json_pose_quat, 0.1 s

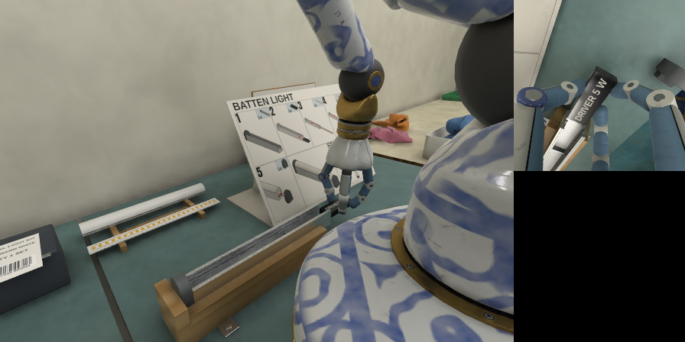R 150 -303 58, 5 -3 -100, -76 64 -6, 31, tips 0 -27 147, 17 13 145, -18 13 145. Base. Camera 218 228 351, 19 -90 -38, -98 -19 -5
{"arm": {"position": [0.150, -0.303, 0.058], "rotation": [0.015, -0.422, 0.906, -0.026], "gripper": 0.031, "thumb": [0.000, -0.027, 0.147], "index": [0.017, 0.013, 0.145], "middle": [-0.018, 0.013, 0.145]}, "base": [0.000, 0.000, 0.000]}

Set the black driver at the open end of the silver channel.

{"arm": {"position": [0.152, -0.299, 0.054], "rotation": [0.015, -0.423, 0.905, -0.028], "gripper": 0.016, "thumb": [0.000, -0.018, 0.144], "index": [0.013, 0.007, 0.143], "middle": [-0.015, 0.008, 0.143]}}
